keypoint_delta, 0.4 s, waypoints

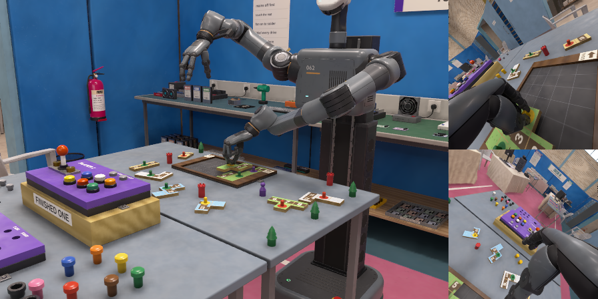R -98 122 1554, 0 100 0, -64 0 -77, 96, tips 17 -13 122, 29 106 123, 6 107 125, -13 40 67. L 29 460 1607, -11 99 0, 98 11 16, 0, tips 16 -39 123, 24 -58 126, 6 -47 121, -14 -43 56. Base. Camera 511, 0 25 97, 100 0 0

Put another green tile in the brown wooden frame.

R500500500t500500500i500500500r500500501 L500515498500500501500500502t507477490i498520492m500504498r500500500 B500500500
